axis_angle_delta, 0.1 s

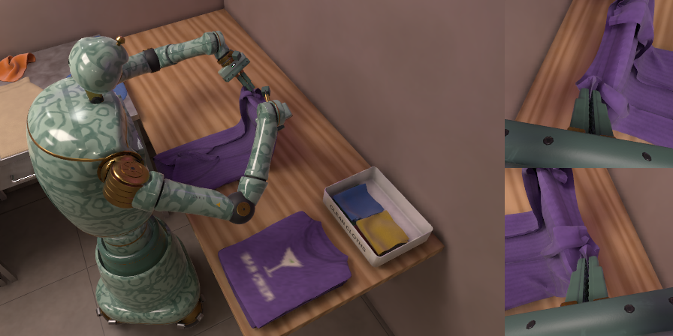R 612 -83 1019, 40 55 -74, 91 -14 38, 3. L 614 122 1017, 41 -53 -74, -91 -17 -38, 3. Base. Camera 109 -978 1984, 26 59 -77, 89 -45 -3

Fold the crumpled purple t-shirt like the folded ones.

right position: 0.0 -0.1 2.0; rotation: -0.78 -0.11 0.61 0.2; gripper: 0.0
left position: -0.1 0.0 2.0; rotation: 0.86 -0.03 -0.51 0.2; gripper: 0.1
base: 0.0 0.0 0.0
